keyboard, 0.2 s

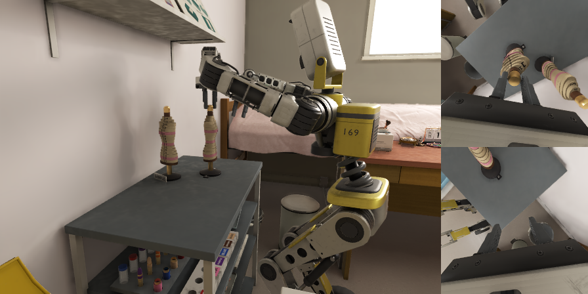R 94 152 1398, -25 94 -23, -69 0 72, 60. L -44 89 1158, 0 100 0, -89 0 -45, 29. Base. Camera 391, 0 23 97, 100 0 0

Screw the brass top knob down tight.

L> z12
